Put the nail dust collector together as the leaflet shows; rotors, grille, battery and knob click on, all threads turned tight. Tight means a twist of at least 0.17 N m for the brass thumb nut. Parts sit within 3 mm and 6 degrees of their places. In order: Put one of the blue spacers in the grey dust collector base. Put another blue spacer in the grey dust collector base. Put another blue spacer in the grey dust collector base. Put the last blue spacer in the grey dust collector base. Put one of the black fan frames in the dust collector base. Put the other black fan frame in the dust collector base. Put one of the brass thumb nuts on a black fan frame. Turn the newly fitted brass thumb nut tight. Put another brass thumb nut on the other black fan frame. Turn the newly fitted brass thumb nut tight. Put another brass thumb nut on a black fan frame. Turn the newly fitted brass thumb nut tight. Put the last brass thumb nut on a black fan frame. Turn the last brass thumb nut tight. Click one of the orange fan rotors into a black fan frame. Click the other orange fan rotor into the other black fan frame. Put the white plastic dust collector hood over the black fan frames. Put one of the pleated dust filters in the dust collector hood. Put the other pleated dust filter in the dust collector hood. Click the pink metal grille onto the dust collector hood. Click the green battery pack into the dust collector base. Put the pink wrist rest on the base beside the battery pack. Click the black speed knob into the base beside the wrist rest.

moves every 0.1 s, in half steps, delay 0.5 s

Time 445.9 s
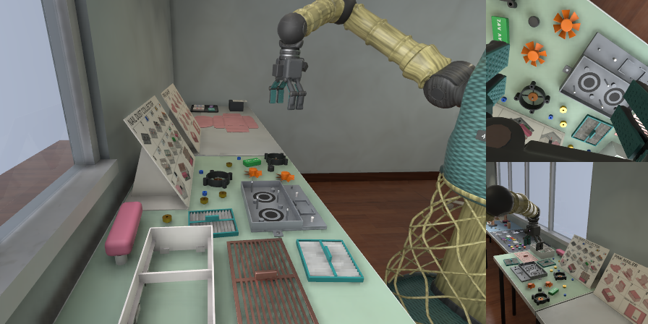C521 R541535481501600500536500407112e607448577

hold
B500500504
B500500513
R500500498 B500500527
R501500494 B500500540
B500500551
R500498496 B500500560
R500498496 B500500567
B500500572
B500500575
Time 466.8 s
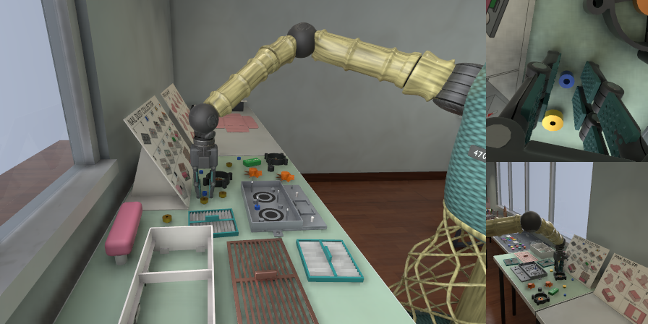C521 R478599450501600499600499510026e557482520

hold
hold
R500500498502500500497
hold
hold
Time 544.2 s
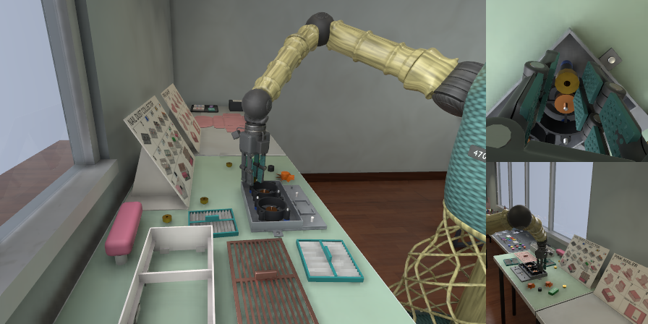C521 R516587454501600500569499573029e577473541

hold
R500500500500504500489
R500500500500514500500e500506502
R500500498500548502500
R500500498500584502500e499490494
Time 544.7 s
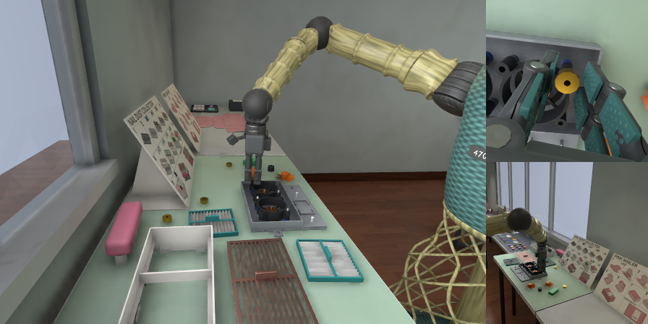C521 R516587454501600501504499600029e577474541

R500500498500600500500
R500500498500602500495e499488494
R500500498500602500500
R500500500500604500500e499486492
R500500500500602502500
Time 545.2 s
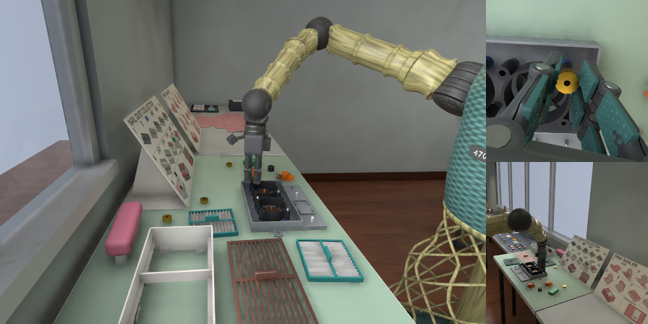C521 R516587454501600500529499596021e577474541

R502500498500602502500e499484490
R502500498502604500500e496472481
R502500498500602500500e494448463
R502500500500602500500
R502500500502604500500e497464471
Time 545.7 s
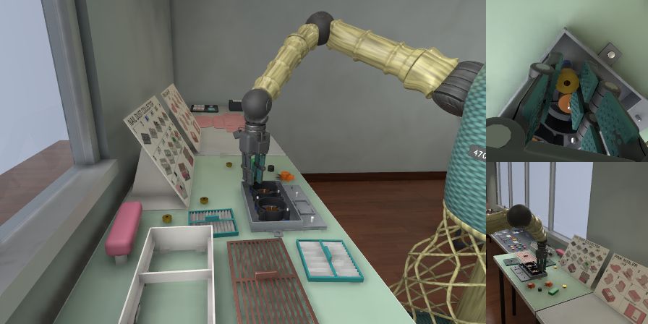C521 R516587454501600500595499530021e576469539

R502498500502604500500
R502498498502602500500e495470471
R502498498502604500500
R502498500502608500500e496466469
R502498498502608500500
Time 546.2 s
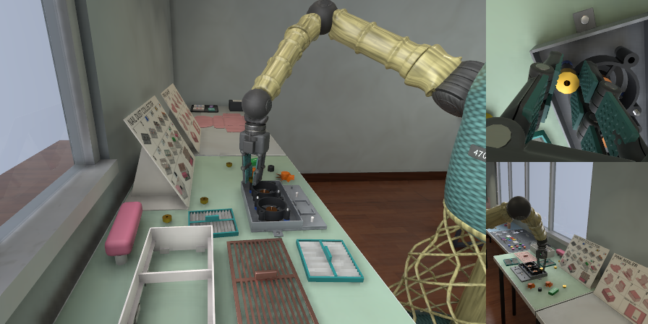C521 R516587454501600500579499438021e575459532

R502498498500606500500e497462459
R502498496500608500500e497460455
R502498496502612500500e496458449
R502498496502612500500
R502498496500612500500e496454437
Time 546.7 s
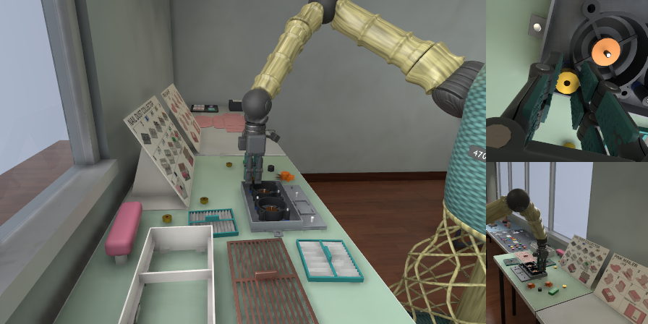C521 R516588454501600500491500400021e574451523

R502498496500614500500e496456431
R502498496500616500500e497454423
R502498496502588500500e497466439
R502498496502540500500
hold
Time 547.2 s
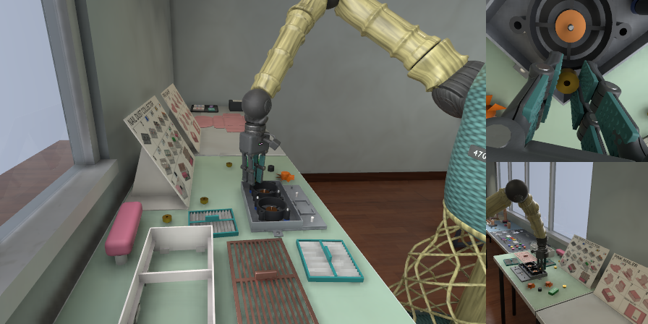C521 R516588454501600500410501457021e573439509

hold
R502498496500496500510
R502498496500486500507
R502498498500446500500
R500500500500404500500e504538567
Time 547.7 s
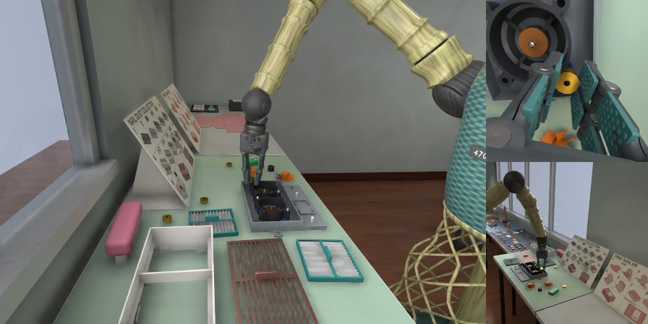C521 R516588454501600501404501528021e572433498

R500502502500386500500
R500500502500384500500e505550573
R500498498500386498500
R502500498500388498500e503546557
R500500500500390500500
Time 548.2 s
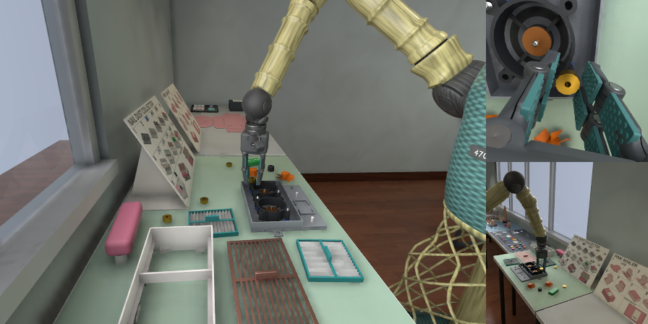C521 R516587454501600501400501500028e573437505

R500500502500394500500e503540545
R500500500500394498500
R500500498500394498500e502538534
R500500498500394500500
R500500500500394500500e505532529
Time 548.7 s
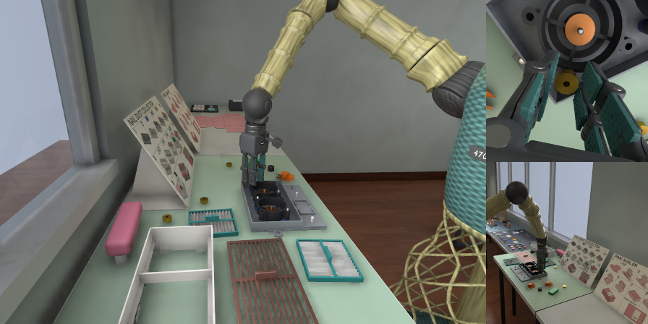C521 R516587454501600501453501412028e574449521

R500500498500394500500
R500500498500396498500e501528522
R500498498500398498500
R502500500500400500500e504526521
R500500498500400500500
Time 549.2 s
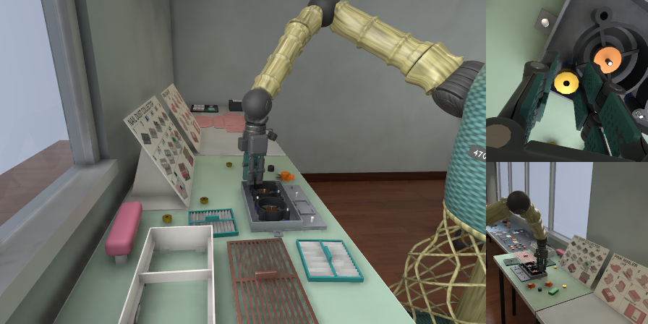C521 R516587454501600501549500413028e575458530

R500500500500398500500e502520514
R500498498500398500500e502524516
R502500498500398498500
R500500500500398498500e502522514
R500500500500400500500
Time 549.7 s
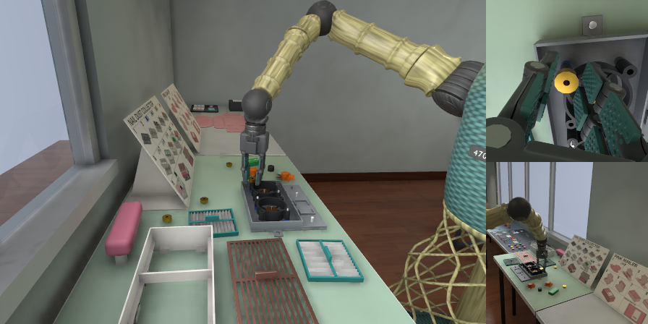C521 R516587454501600501600499491028e576465535

R500500500500400500500
R500498498500400500500e501514508
R500500498500432500500
R500500500500474500500
hold
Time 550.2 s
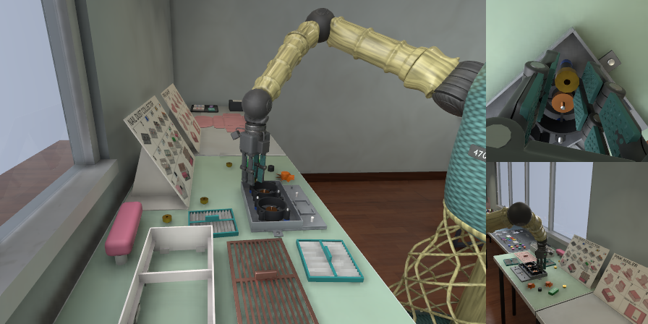C521 R516588454501600501564499577028e576470539

hold
R502500498500504500490
R502500500500512500500
R500498500500546500500e500496498
R500498498500582500500
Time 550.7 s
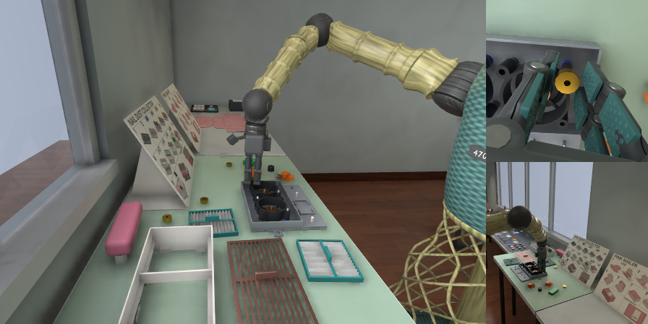C521 R516587454501600501510499599028e577472540

R500498498500600500500e499484492
R500498498500602500495
R500498500500602502500e499482490
R500498498500602502500e498472482
R500498498500602500500e494448463
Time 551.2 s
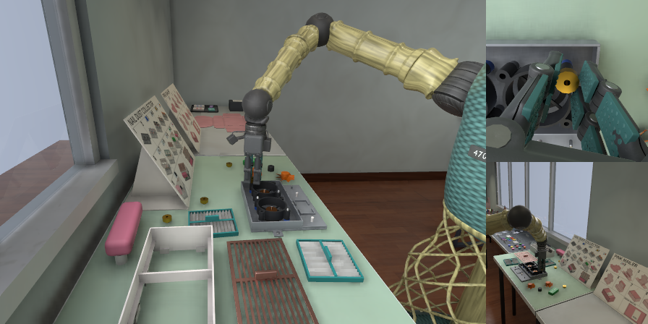C521 R516588454501600501534499594022e577471539

R500498498500602500500
R502498500502604500500
R502498500502604500500e497470473
R502498500502604500500
R502498498500606500500e498468469
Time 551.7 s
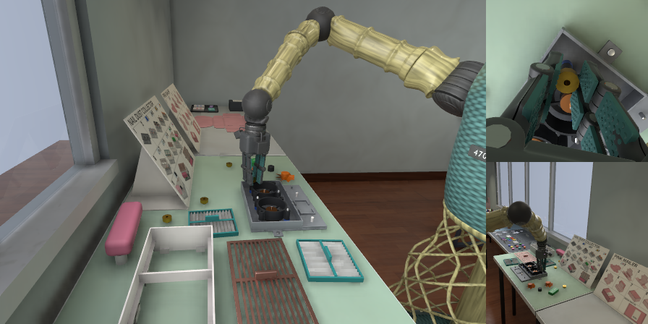C521 R516588454501600500597499526021e576463534

R502498500502608500500e498466469
R502498500502608500500
R502498500502606500500e497460459
R502498498502606500500
R504498499502610500500e498456447
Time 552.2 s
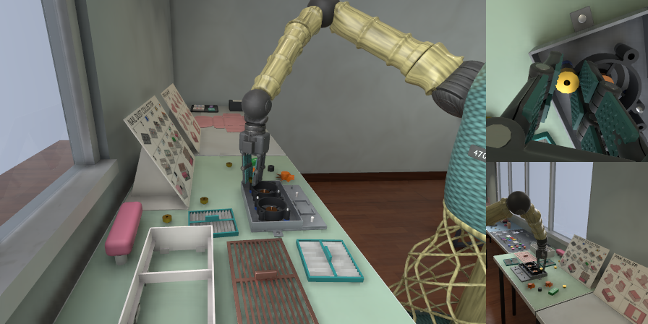C521 R516588454501600500575499434021e575453526

R504498499502612500500
R502498496502614500500e496454431
R502498496502616500500
R502496496500616500500e496454419
R502496496500606500500e497460425
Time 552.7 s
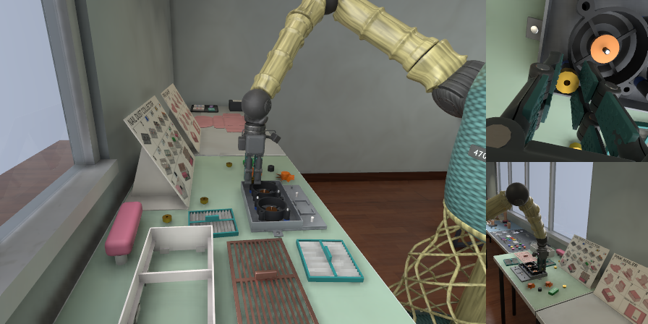C521 R516588454501600500483500401021e573443515

R502496496500564500500
R502496496500524500500
hold
hold
R502496496500524500500
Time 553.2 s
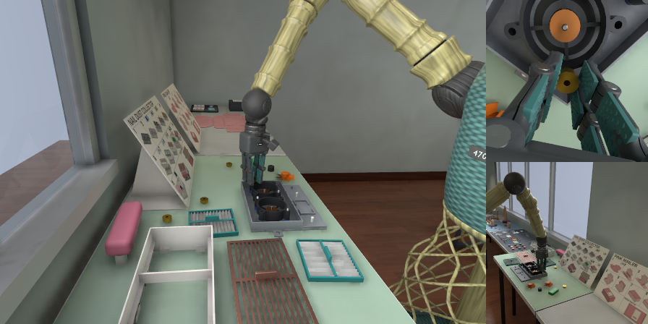C521 R516588454501600500406501467021e572432495

R502496496500544500500e500488470
R502496498500534500500
hold
hold
R502498498500524500500
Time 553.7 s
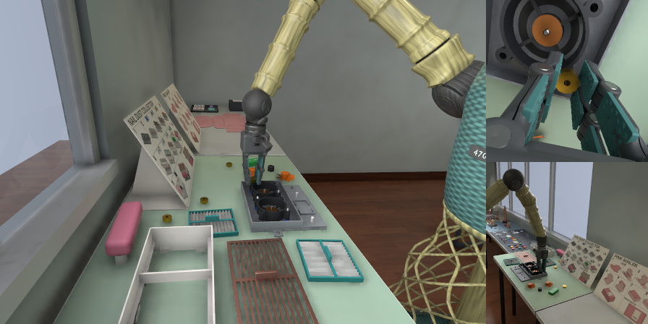C521 R516588454501600500401501488022e572430491

R502498498500542500500
R502498498500532500500
hold
hold
R502498496500504500515
